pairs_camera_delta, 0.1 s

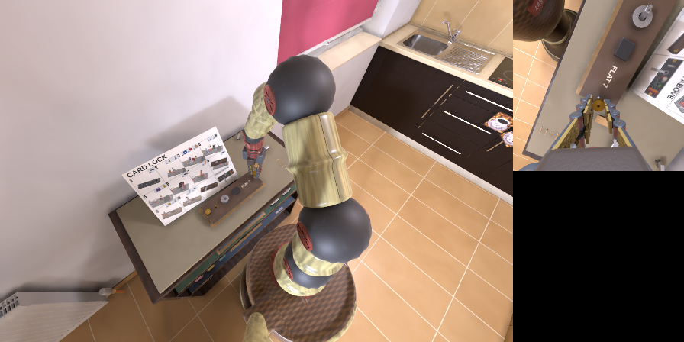R -9 5 954, 0 54 84, -95 -27 18, 22. Base. Camera 905, 0 -54 -84

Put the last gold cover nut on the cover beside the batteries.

position x=-3 y=+4 z=-1 rotation rx=-0.5 ry=-0.4 rz=-0.9 grip=-8 | base forward=+0 left=+0 turn_left=+0.0
